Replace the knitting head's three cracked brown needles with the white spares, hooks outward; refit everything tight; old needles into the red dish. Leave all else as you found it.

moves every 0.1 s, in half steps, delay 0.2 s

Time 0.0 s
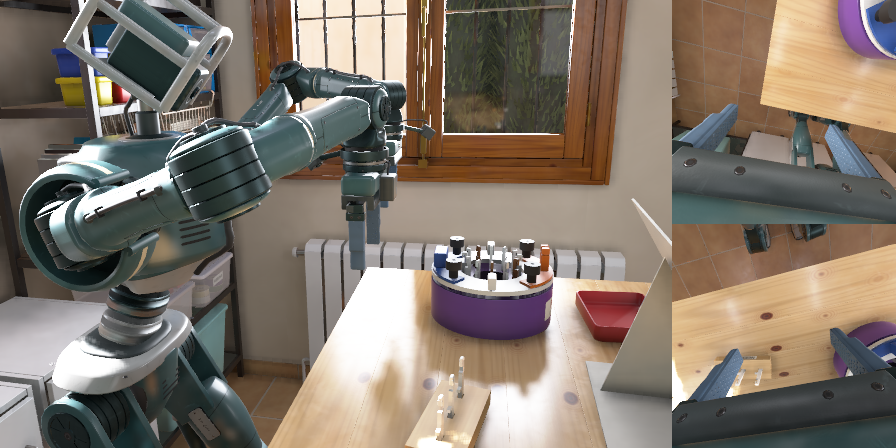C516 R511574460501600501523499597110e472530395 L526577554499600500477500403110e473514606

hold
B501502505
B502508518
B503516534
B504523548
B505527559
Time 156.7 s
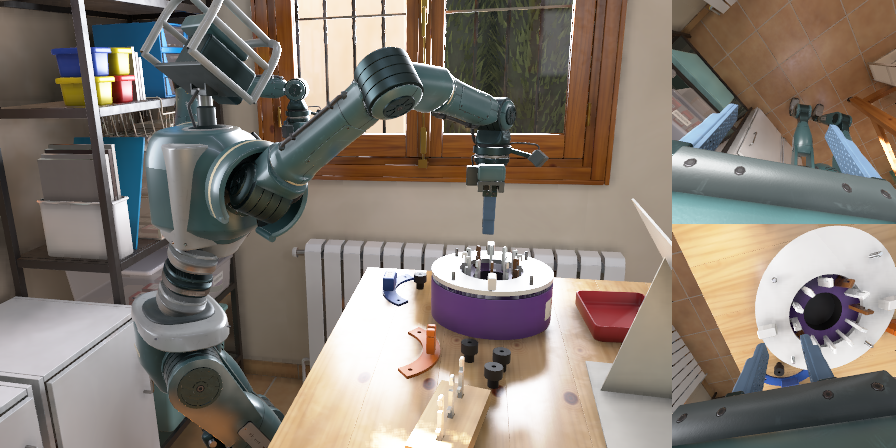C516 R573584520499600498476498403042e520512469 L472577663499600500549500413110e397517665

R504516502
hold
hold
hold
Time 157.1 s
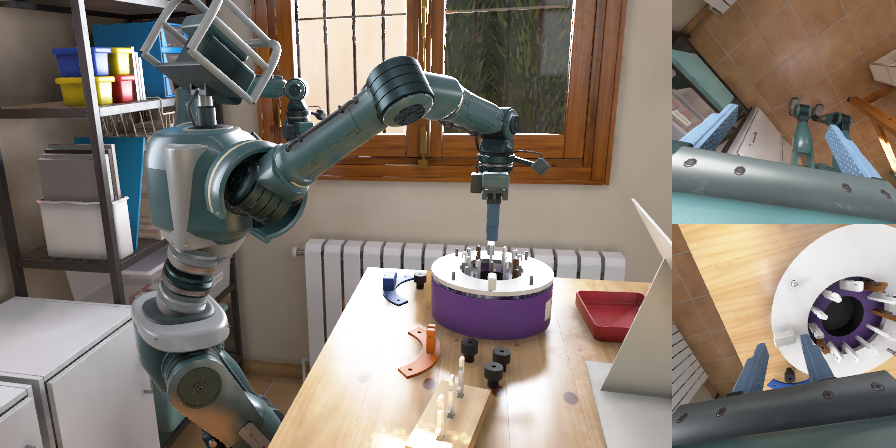C516 R575588523499600499476499403042e525515473 L472577662499600500549500413110e397517665

R498506497500500500497
R497516495
R498528497
R500534500
R500528500
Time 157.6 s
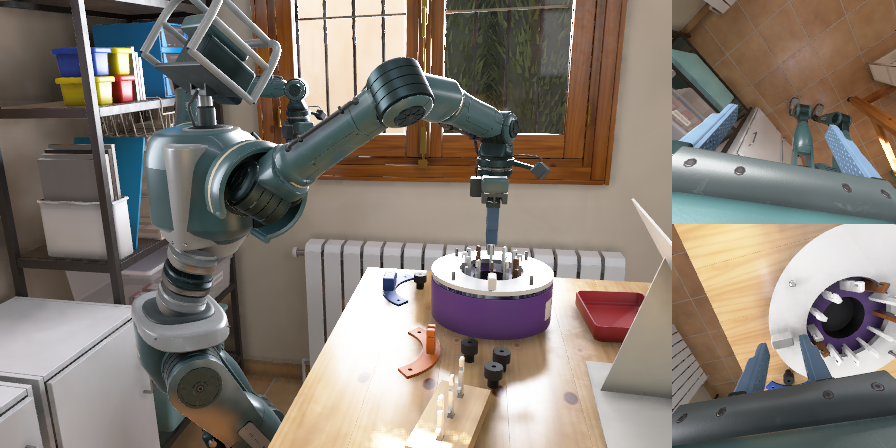C516 R575590523499600499476499403039e525515472 L472577662499600499549500413110e397517665

R500518500502500499462
R500508500
hold
hold
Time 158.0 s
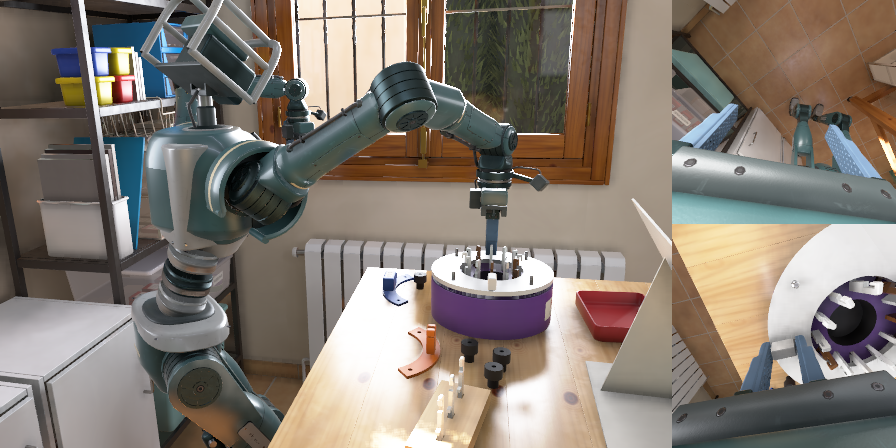C516 R575596523500600500476500403029e526517473 L472577662499600499549500413110e397517665

R499500498
R499490498
R500476500
R500462500
R499456498
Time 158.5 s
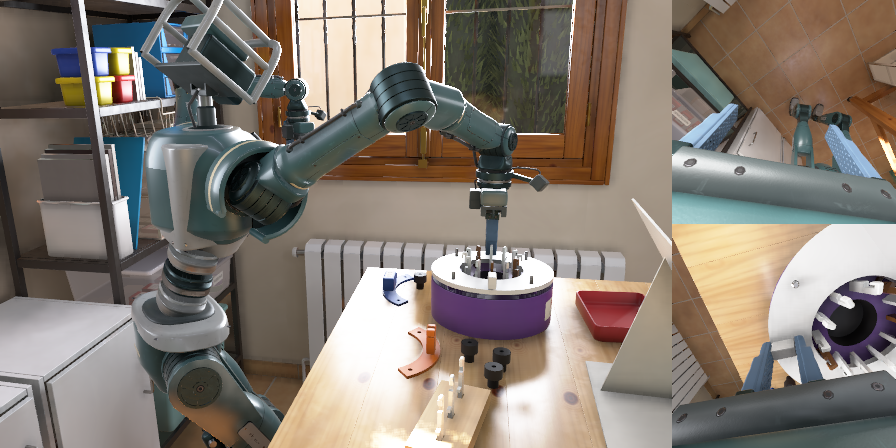C516 R575595523500600500476500403028e526517472 L472577662499600499549500413110e397517665

R497446495497500499500
R492440484
R478446455
R464458424498500501500e457508425
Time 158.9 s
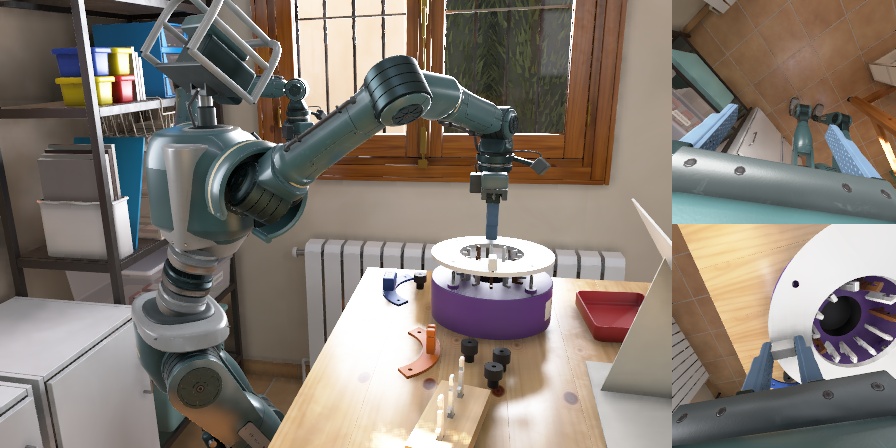C516 R575586522500600500476500403028e523514471 L472577662499600499549500413110e397517665

R454468401
R449476393
R447482394497502502500
R448488396e446576411
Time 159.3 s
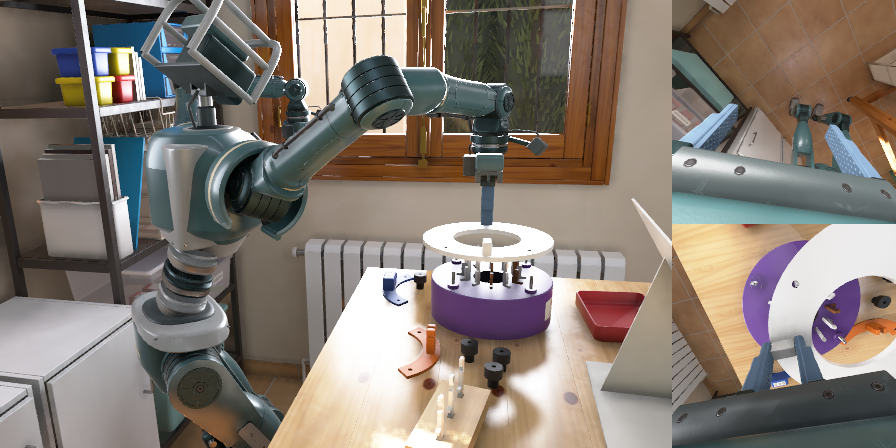C516 R568576507500600500476500403028e514515456 L472577662499600499549500413110e397517665

R457492409e454578427
R464496424e451540453
R464496433e435490472
R457496421e410458481
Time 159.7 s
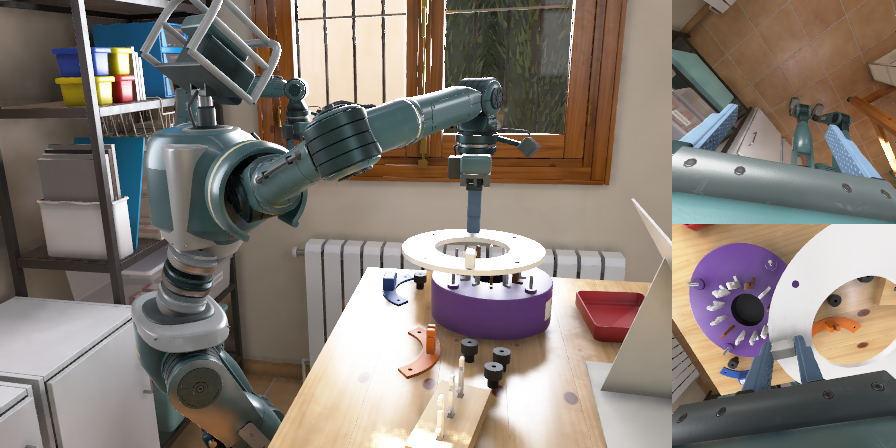C516 R557574486500600500476500403028e502531437 L472577662499600499549500413110e397517665

R449498400e394460482
R445500390e393476485
R445504390
R445508395497500502500
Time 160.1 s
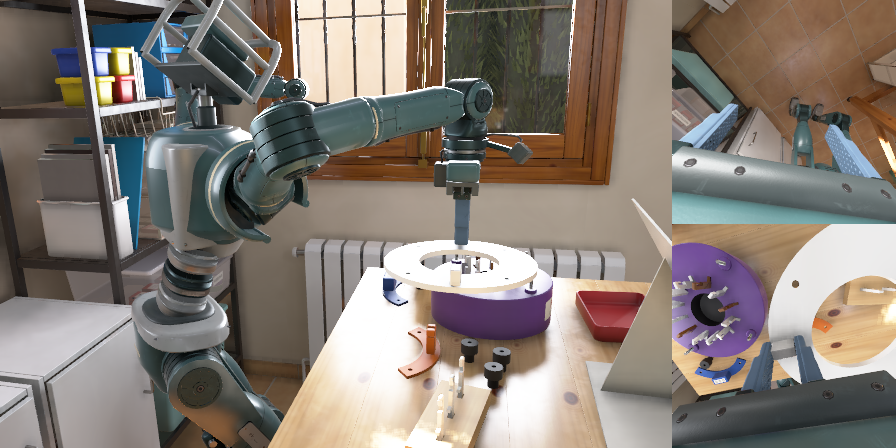C516 R548574469500600500476500403028e483526431 L472577663499600499549500413110e397517665

R445510395e422514493
R446512392498500501500e430520494
R447516394
R448522396
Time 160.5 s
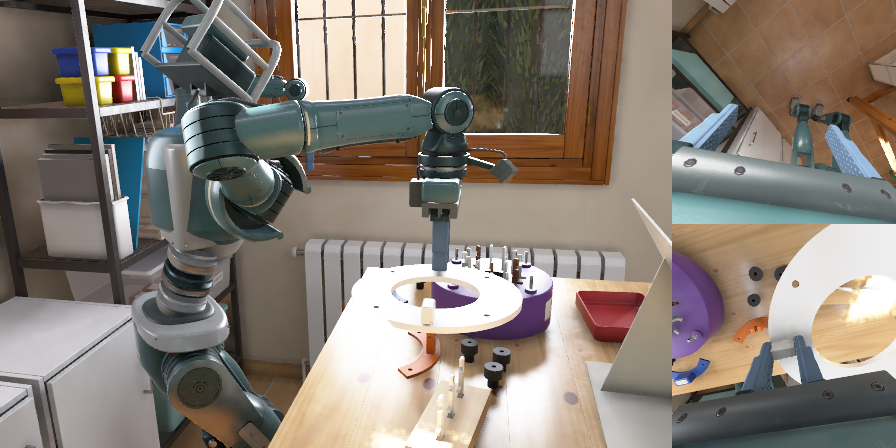C516 R536576445500600500476500403028e463527429 L472577663499600499549500413110e397517665

R449528397497500502500
R449534397
R451540401
R453552407
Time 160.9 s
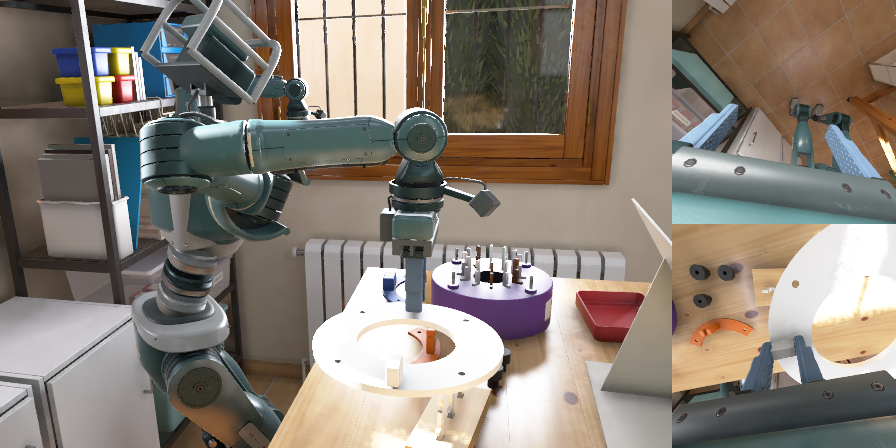C516 R525582422500600501477500403028e450530430 L472577662499600499549500413110e397517665

R456562412e482534495
R464574424
R473584439
R483580461e506516494
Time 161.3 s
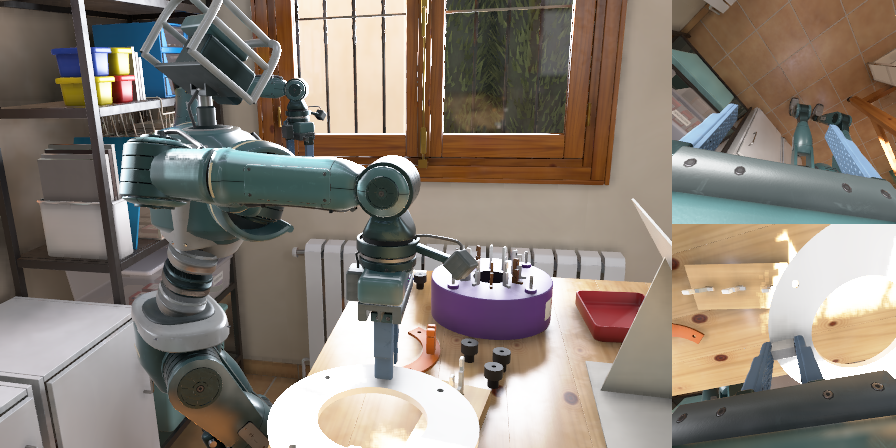C516 R514594402500600500477500403028e444536429 L472577662499600499549500413110e397517665

R492568479
R497546492
R501526497
R502510499
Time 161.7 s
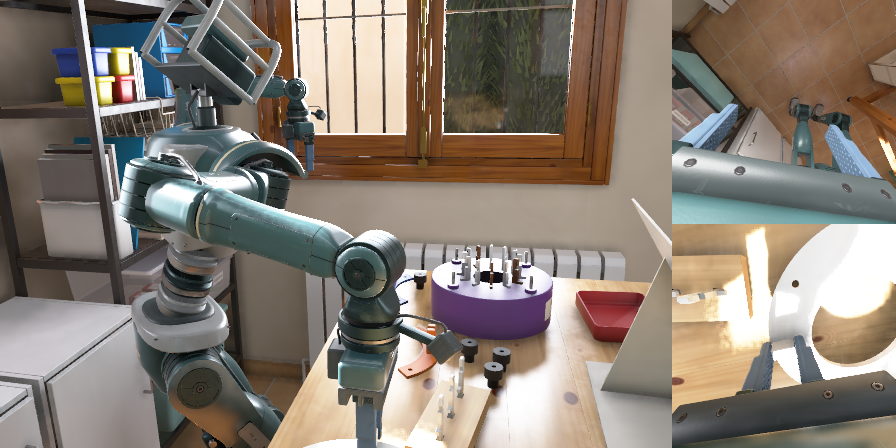C516 R509612392499600500477500403028e444542428 L472577662499600499549500413110e397517665

hold
hold
R500498500
R500502500
R500506500
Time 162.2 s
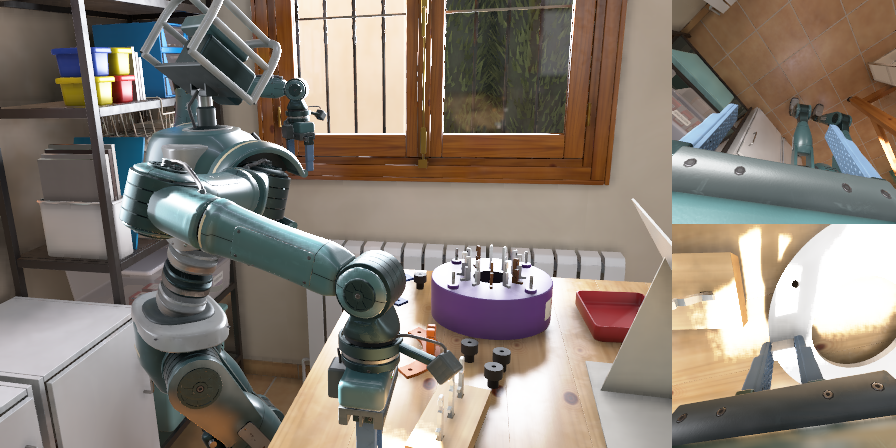C516 R510615392500600499477499403028e445543427 L472577662499600499549500413110e397517665

R500508500
R500510500
R500510500
R500498500
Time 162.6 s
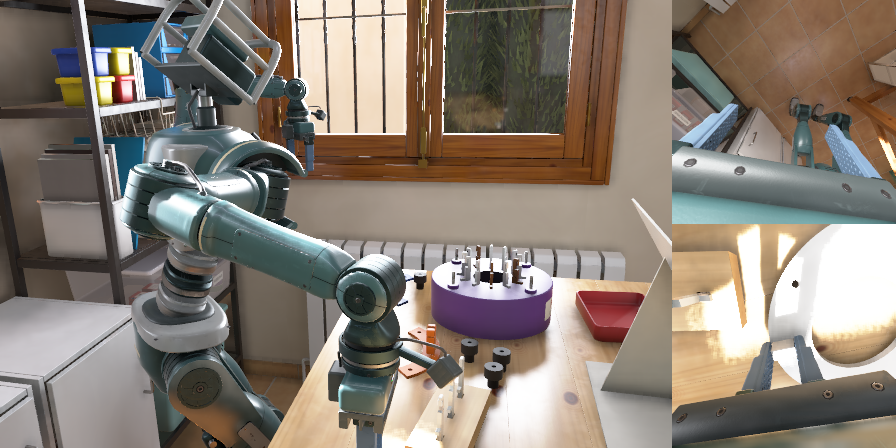C516 R510617392499600499477499403028e445544427 L472577662499600500549500413110e397517665

hold
hold
hold
hold
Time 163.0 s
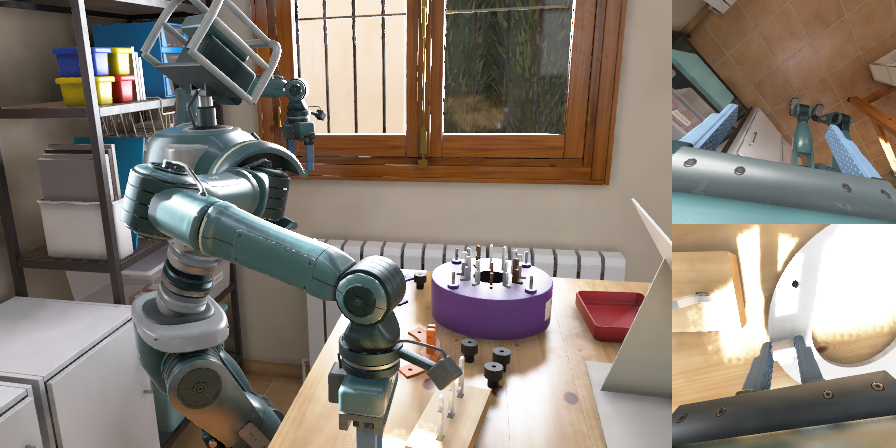C516 R510617392500600499477499403028e445544427 L472577662499600500549500413110e397517665

hold
R499500498500500500515
hold
R500500500
hold
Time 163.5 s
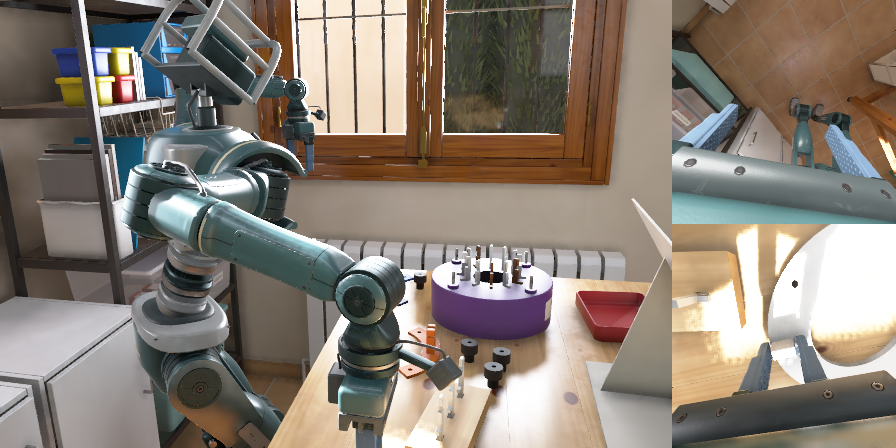C516 R510617392500600499477499403032e445544427 L472577662499600499549500413110e397517665

R500494500
R500478500
R502460503500496500500
R507444515500490500500
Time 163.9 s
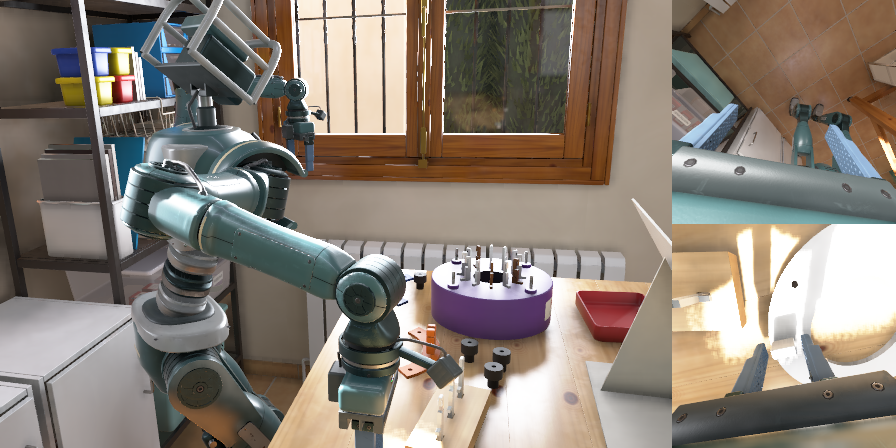C516 R510616392500600499477499403043e445543427 L472577662499600500549500413110e397517665

R519438533500480500500
R535442559501468502500e505480504
R549450581501458502470e512488500
R556460592500454500500e519490497
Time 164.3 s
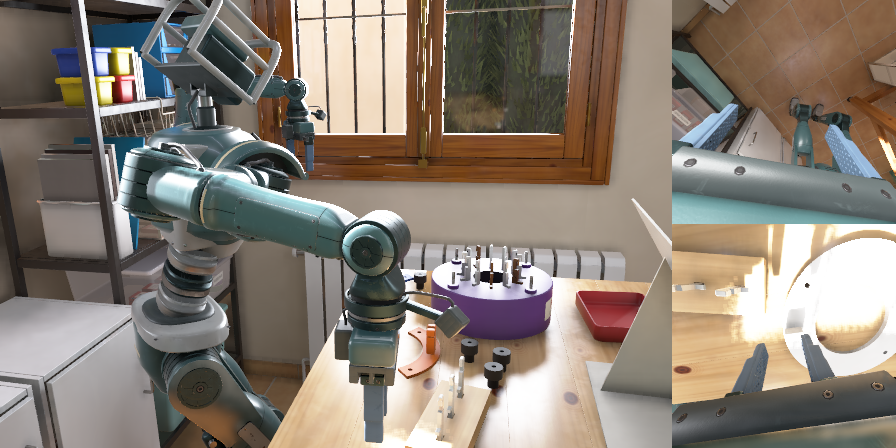C516 R512604397500600499488499401043e444538428 L472577662499600500549500413110e397517665

R558464596500454500500e530492495
R559468597501454502500
R558470598503454501500
R556474597503456501500
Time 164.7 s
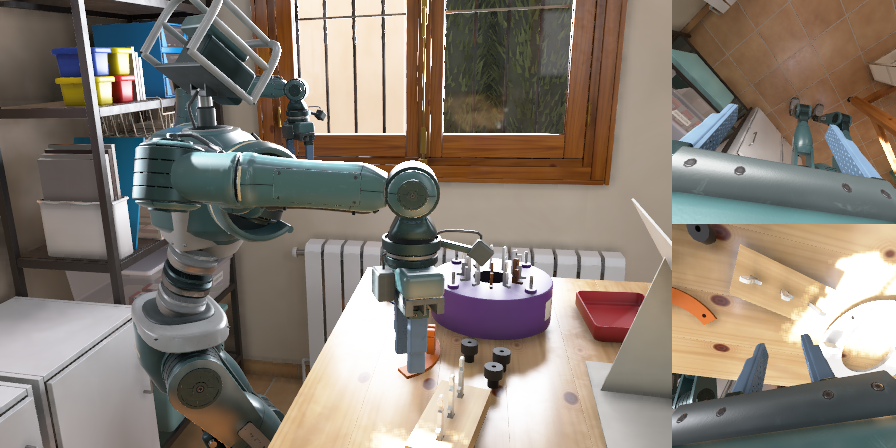C516 R525594418500600498523498403043e449536428 L472577662499600499549500413110e397517665

R559476597502456499500e565508490
R560478599500456500500e577514491
R560478599500456500500e585516496
R560480599501456502500e593522501
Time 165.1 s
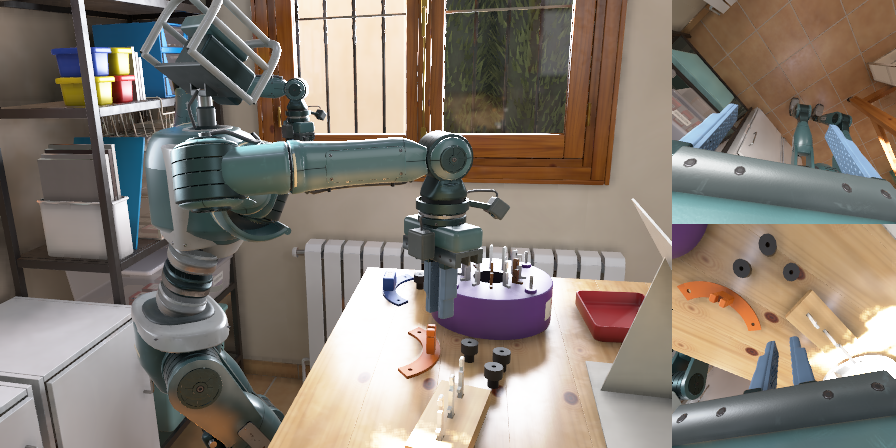C516 R538588440501600499555499416013e461536426 L472576662499600500549500413110e397517665

R559484600503456501500e601534507
R560486599502454499500e608548514
R560488599500454500500
R559494597500456500500
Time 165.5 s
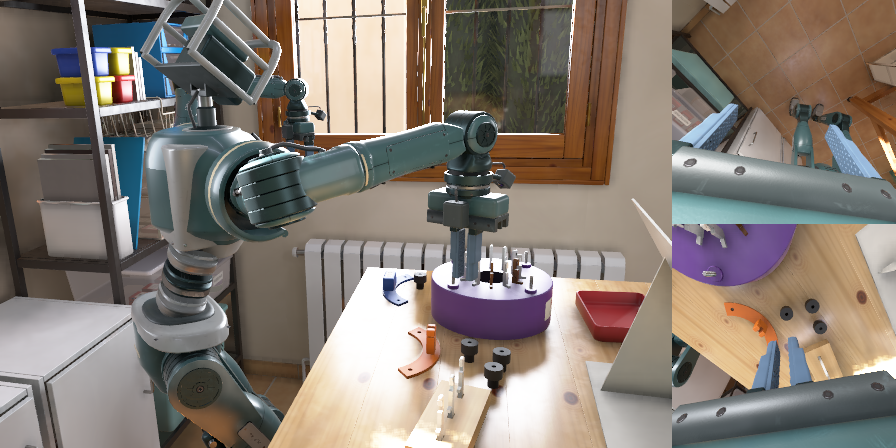C516 R550584462500600499580499440013e482541426 L472577662499600500549500413110e397517665

R554502593501460502500
R545508578503468501500
R534514557502478499500
R520516532499488498500e527514521
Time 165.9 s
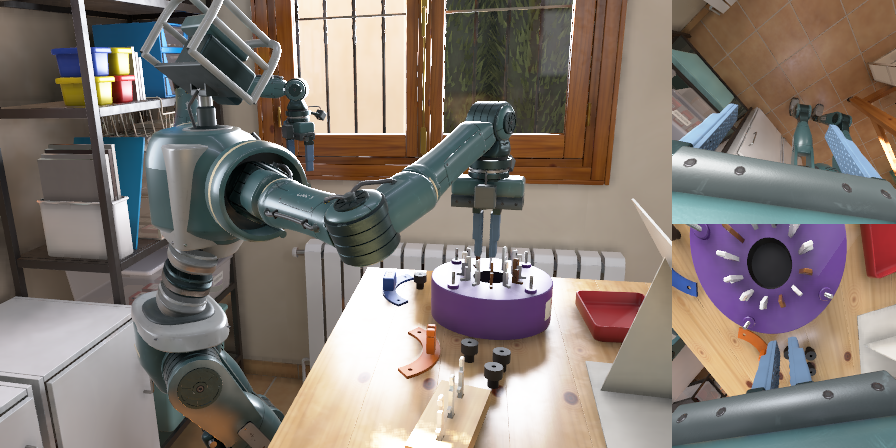C516 R563583483500600499595500468013e509556435 L472577662499600500549500413110e397517665

R510516515e509498506
hold
hold
R500514504
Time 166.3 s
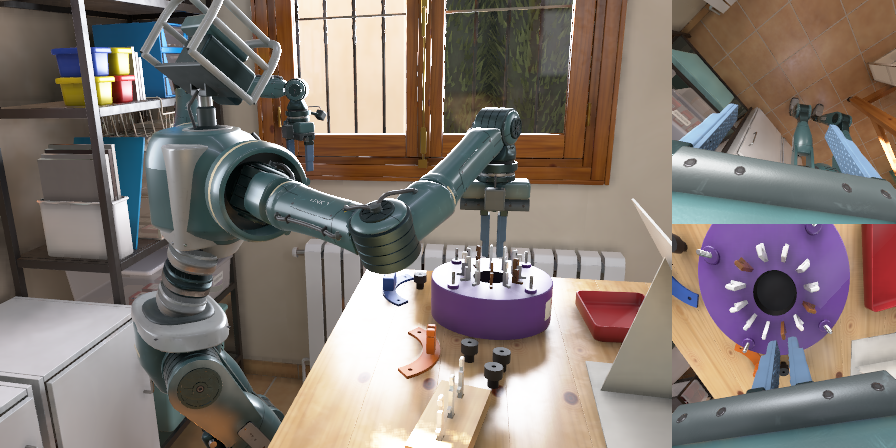C516 R567586489501600499597499476013e517561441 L472577662499600499549500413110e397517665

R503528508
R503536505
R501536502
R500528500
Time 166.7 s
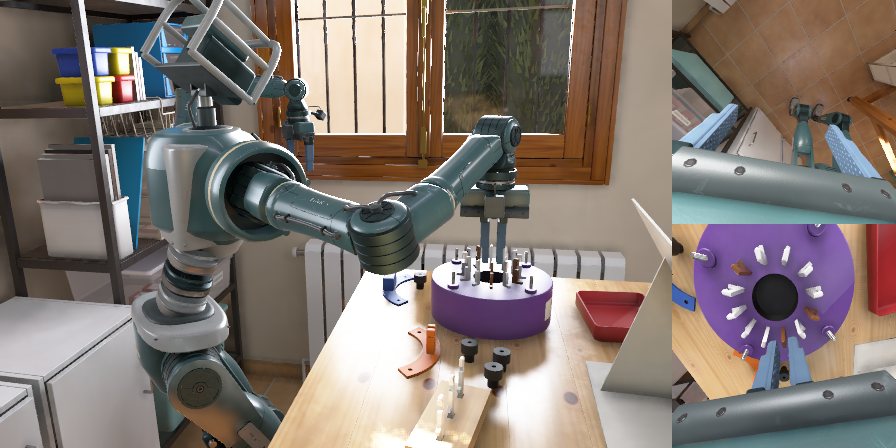C516 R567590490501600499597499475013e516562441 L472577662499600499549500413110e397517665

R500518500500500500488
hold
R500502500
hold
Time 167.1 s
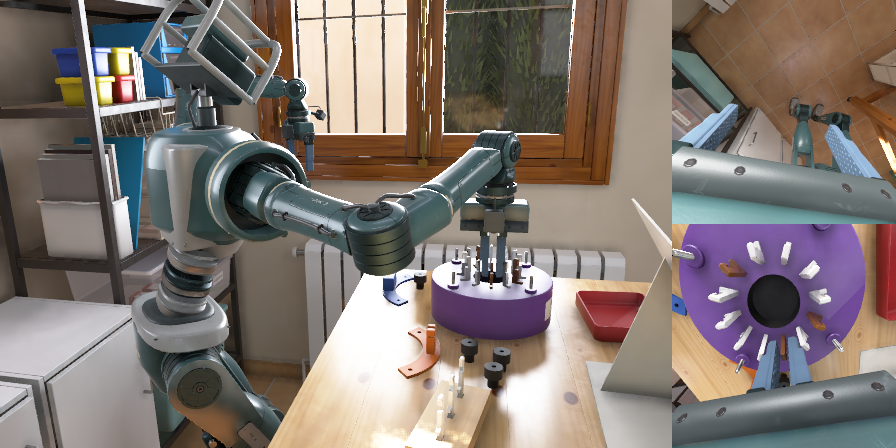C516 R567595490501600499597499475013e515562440 L472577662499600499549500413110e397517665

hold
hold
R500498500
R500486500
R500472500
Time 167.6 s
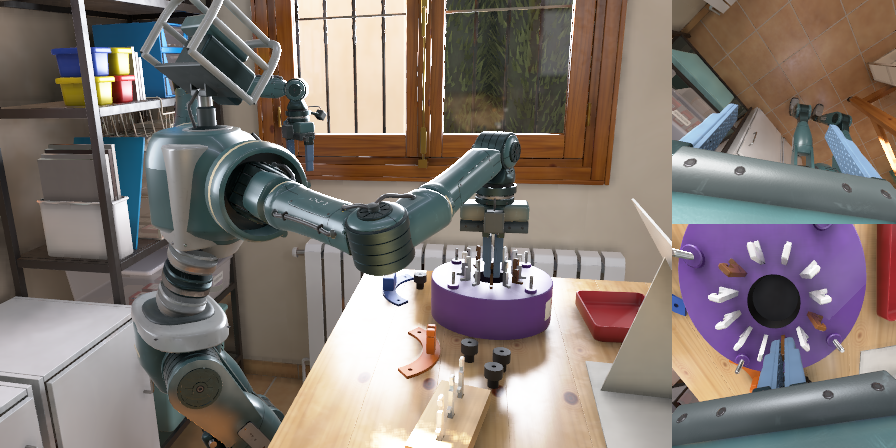C516 R567595490501600499597499475005e515562440 L472577662499600499549500413110e397517665

R500458500
R500450500
R501448502
R501454502
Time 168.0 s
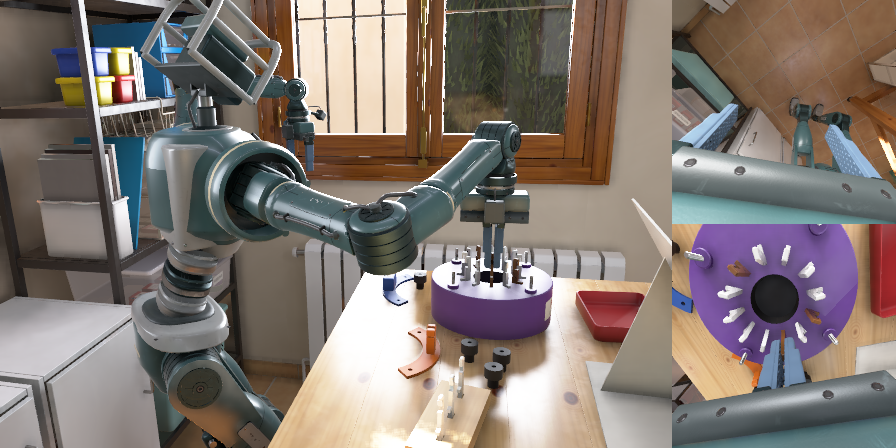C516 R567591490501600499597499475005e516562441 L472577662499600499549500413110e397517665

R500460500
R499464498503500501500
R500462500
R515468502501512497500
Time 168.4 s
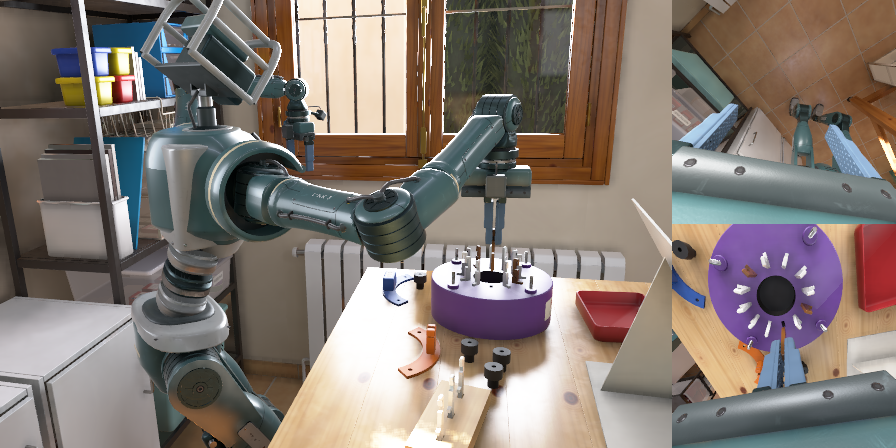C516 R567579491501600499597499476005e518557443 L472577662499600499549500413110e397517665

R540476508499534491500e516476518
R567494509498552485500e523480526
R590510512500564481500
R601526514503570479500
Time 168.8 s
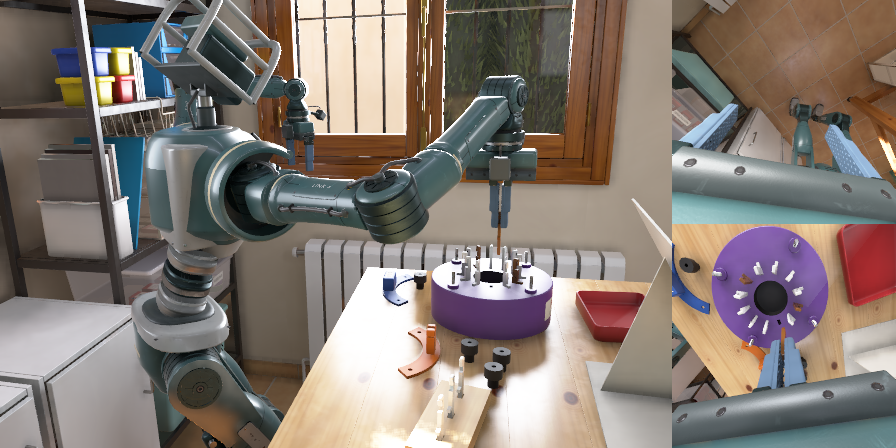C516 R571572491503600499593497464005e520551445 L472577662499600500549500413110e397517665

R605534516507572477500
R606540514508574476500
R606544514510572475500
R602548516514570474500
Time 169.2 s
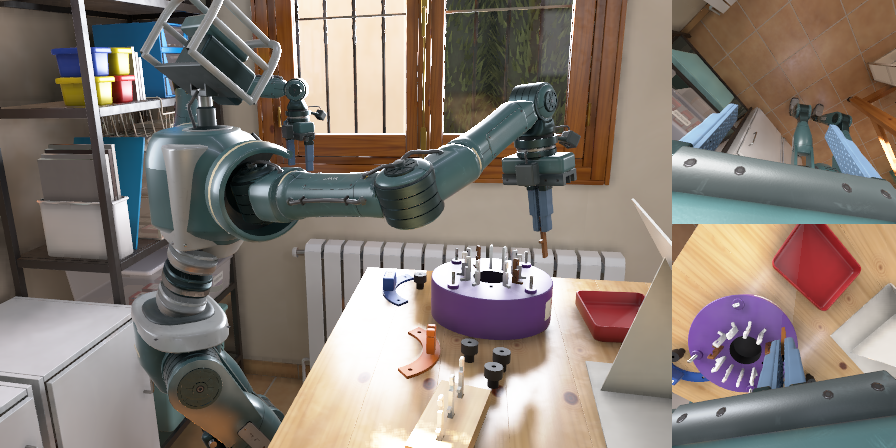C516 R592576494516599497562487423005e527549453 L472577662499600500549500413110e397517665

R600552515517570475500
R587552511517562478500
R570550510513550480500
R546542506510532486500
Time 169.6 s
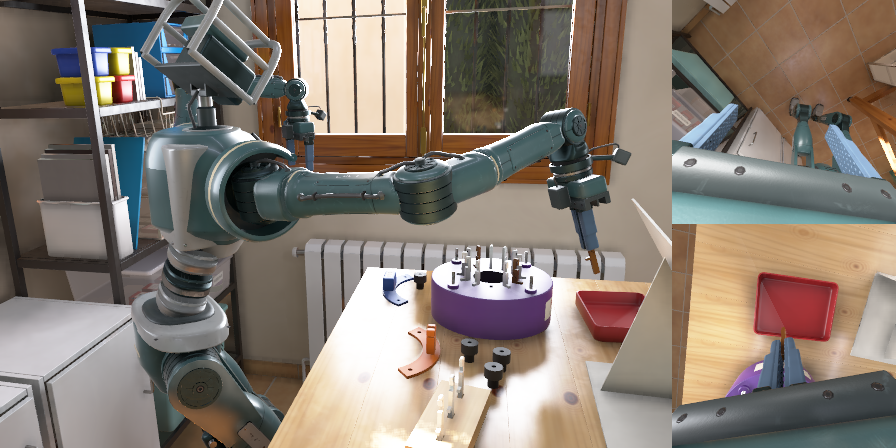C516 R615586497530595495511491401005e534551463 L472577662500600500549500413110e397517665

R524532504505514492500
R510520501
R503508501
hold
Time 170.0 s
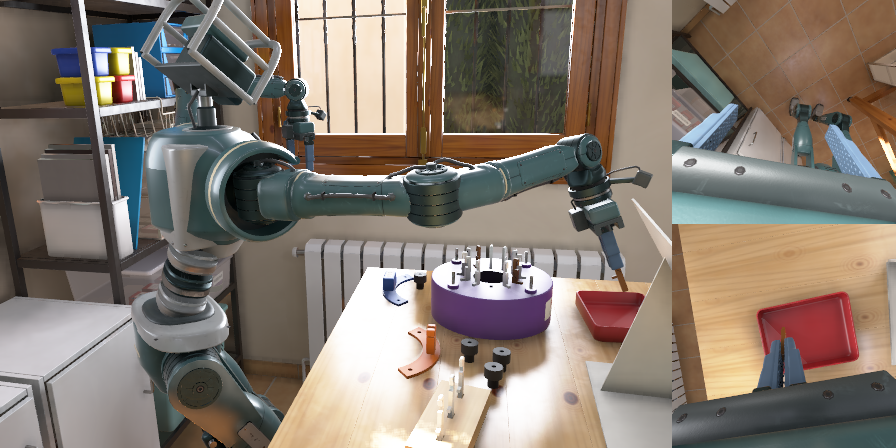C516 R625595498538592493484499401005e537555469 L472577662499600500549500413110e397517665

hold
R501500502500502500500
R509496504
R518492505
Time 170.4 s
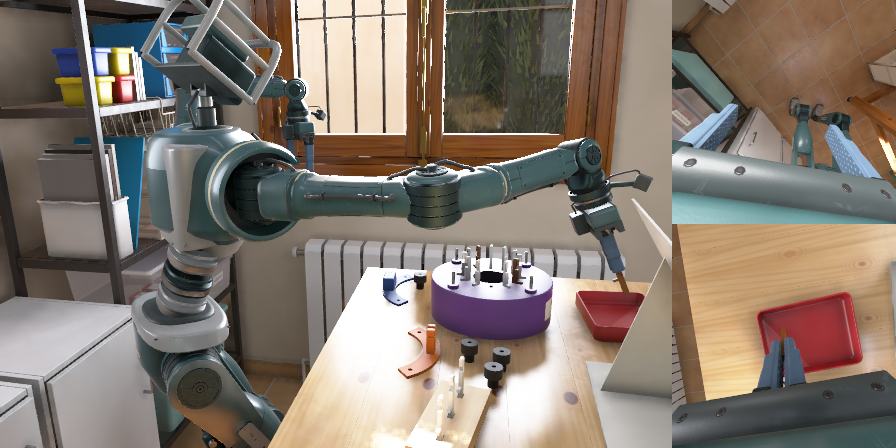C516 R626596498538592493485499401005e537555469 L472577662499600499549500413110e397517665

R518492505
R512496504
R506510501500500493500
R500524500499500487500e487506468
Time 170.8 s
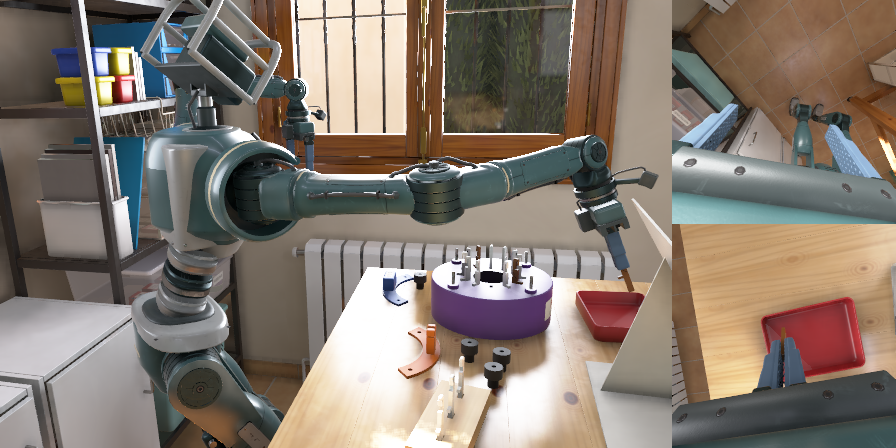C516 R629595499538592493484499401005e539554474 L472577662499600499549500413110e397517665

R494536499497500483500
R492536503497500481500
R494532502497500483500
R496524500498500489520
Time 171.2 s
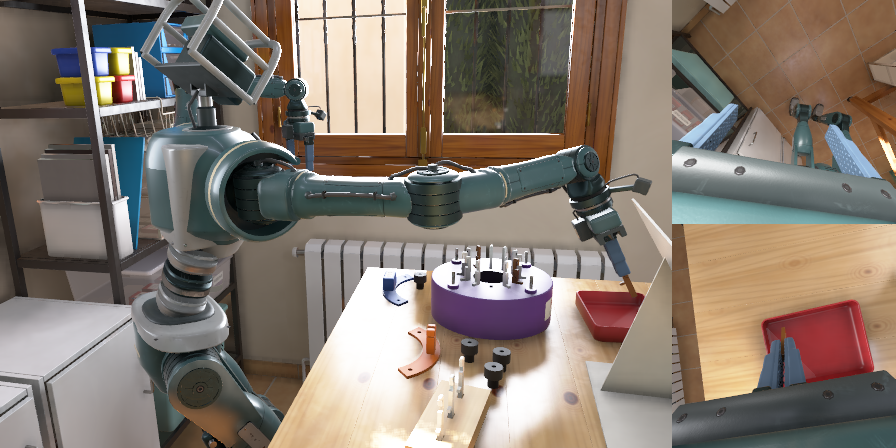C516 R629599500546589491483499401005e537556469 L472577662499600499549500413110e397517665

R497514499
R499504498501500497500
hold
hold
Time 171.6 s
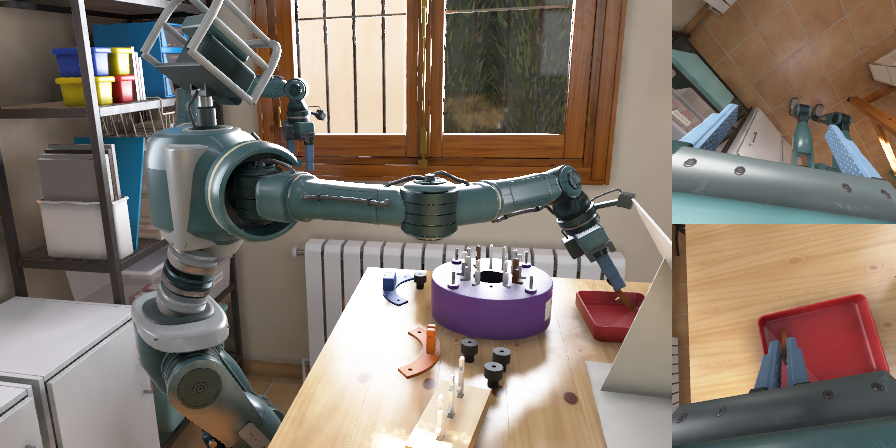C516 R628605500553584490483499401014e535558464 L472577662499600499549500413110e397517665

hold
hold
hold
hold
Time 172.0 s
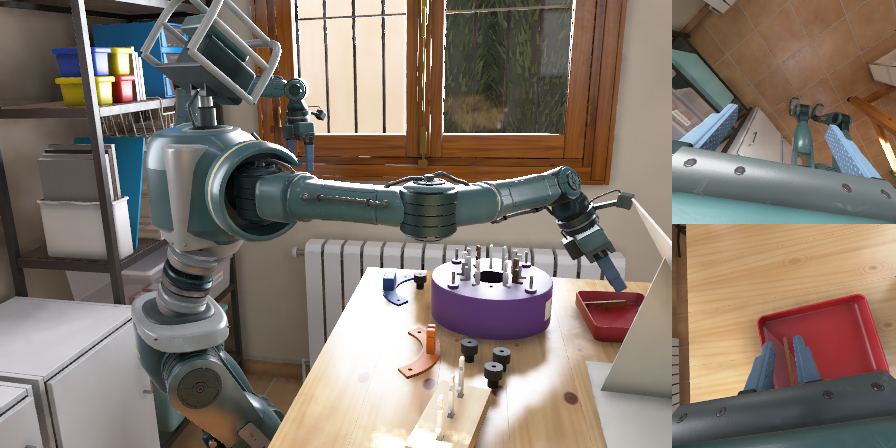C516 R628605500554584490483499401025e535558464 L472577662499600499549500413110e397517665

R498482501499500503516
R497462499498498504500
R490432495497494507500
R478410488496490509500
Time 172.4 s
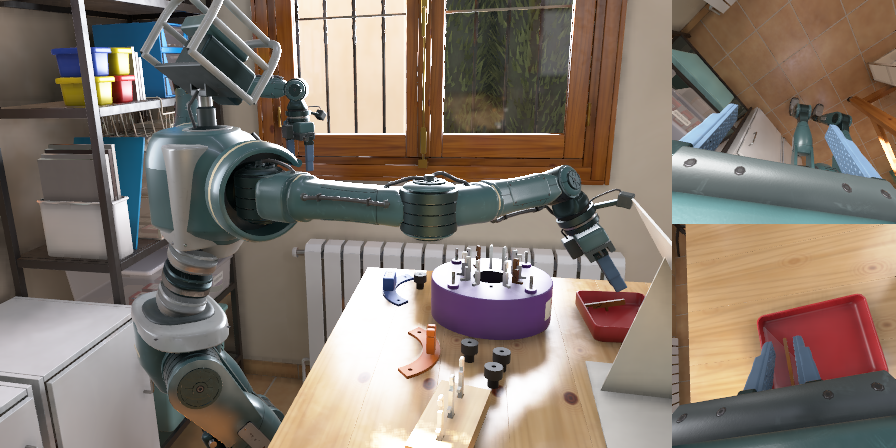C516 R628603500553584490483499401026e535558464 L472577662499600499549500413110e397517665

R462400477496488512500
R448404467494486513500
R433418455495484515500
R423432445496484517500
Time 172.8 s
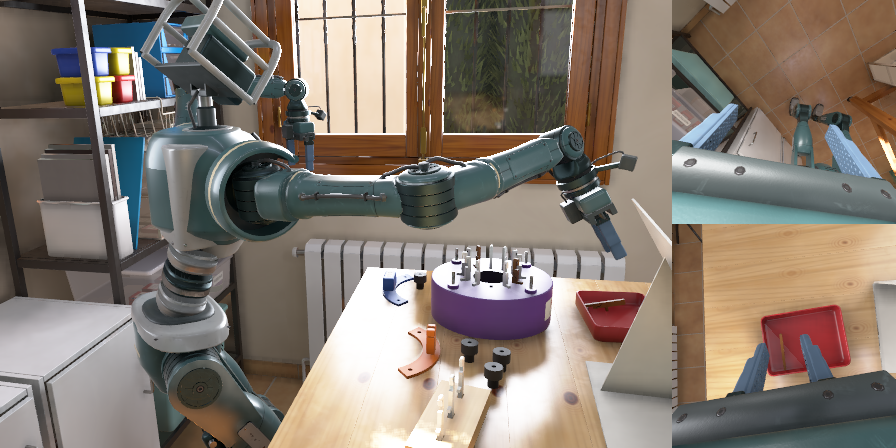C516 R624588498549586491489496401041e533552462 L472577662499600499549500413110e397517665

R414448436495484518500
R410462432495482518500
R407476428495482518500
R405488425495482518500
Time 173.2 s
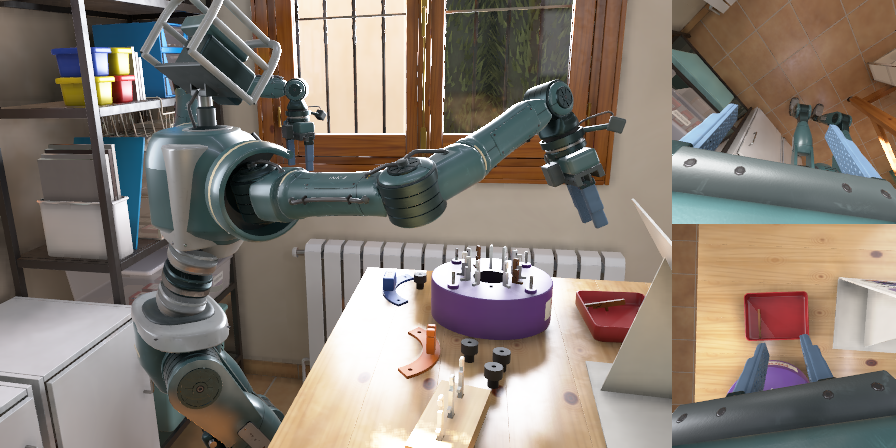C516 R606570485540592493503491400041e526549451 L472577662499600499549500413110e397517665

R404498423497482518500
R410504425497482518500
R433506443499486513500
R459508465498492508500
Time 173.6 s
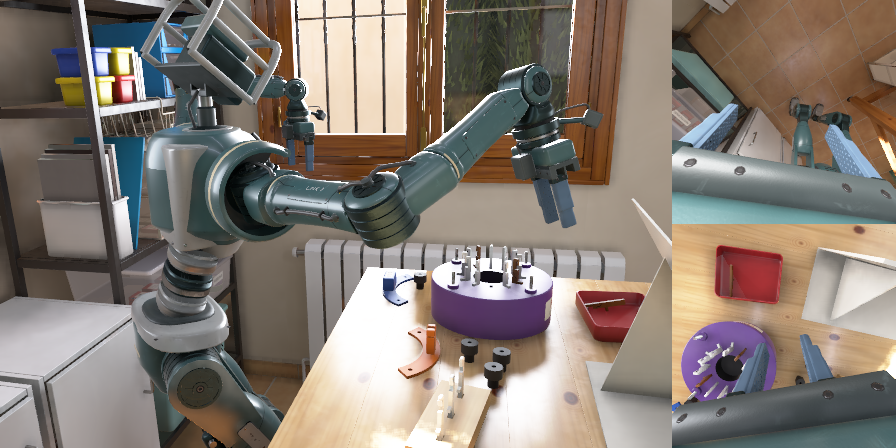C516 R586566469529595495518489402041e514553439 L472577662499600499549500413110e397517665

R472508475498494508500
R473508477500494507500
R471508473500494504500
R471506473499494506500
